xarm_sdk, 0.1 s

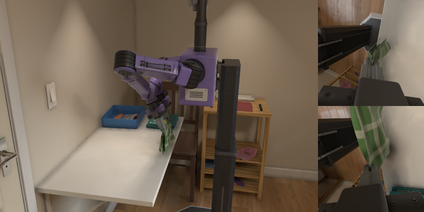R 221 -48 939, -38 -1 -93, 93 -3 -38, 4. L 221 101 939, -37 0 -93, 93 -3 -37, 5. Base. Camera -71 1509 1526, 21 -93 -31, -98 -22 0
right.set_servo_cartesian([220.6, -48.0, 938.6, -158.0, 1.0, 88.8])
right.set_gripper_position(35)
left.set_servo_cartesian([221.4, 101.4, 939.4, -158.1, 0.9, 88.5])
left.set_gripper_position(41)
base.move(0.0, 0.0, 0.0)

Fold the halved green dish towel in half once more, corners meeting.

right.set_servo_cartesian([230.4, -48.7, 921.2, -149.4, 1.0, 88.9])
right.set_gripper_position(48)
left.set_servo_cartesian([231.0, 101.8, 922.0, -149.5, 0.9, 88.6])
left.set_gripper_position(26)
